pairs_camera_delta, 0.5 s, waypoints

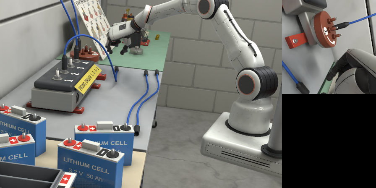R -129 -226 2014, -14 57 81, -99 -8 -12, 21, tips 21 37 176, 21 97 178, 9 62 105, -14 57 94, -30 55 85. Base. Camera 592, 9 -94 -34

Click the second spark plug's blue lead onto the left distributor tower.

position x=-2 y=+58 z=+39 rotation rx=-2.0 ry=-0.1 rz=-1.6 grip=-1 thumb thumb_x=+0 thumb_y=+0 thumb_z=+0 index index_x=+1 index_y=+0 index_z=+0 middle middle_x=+0 middle_y=+0 middle_z=+0 ring ring_x=+0 ring_y=+0 ring_z=+0 little little_x=+1 little_y=+1 little_z=-1 | base forward=+0 left=+0 turn_left=+0.0
